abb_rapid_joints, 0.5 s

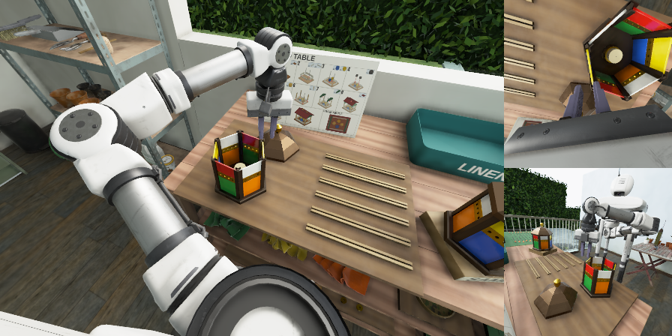R joints -61 105 78 104 72 97 120, 708 56 203, 0 0 -100, -25 97 0, 20. Torso joints 637. Base. Camera 247 14 576, 65 12 -75, 18 -98 0
MoveAbsJ [-61.3,105.4,78.3,104.1,71.9,97.3,120.2], vmax, fine, tool0;
g_MoveTo 20.3;
Set_torso [637.3];
Set_base [0.0,0.0,0.0];

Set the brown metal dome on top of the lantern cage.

MoveAbsJ [-43.9,105.6,85.1,77.8,75.8,97.7,119.9], vmax, fine, tool0;
g_MoveTo 45.3;
Set_base [-0.1,-0.2,0.0];
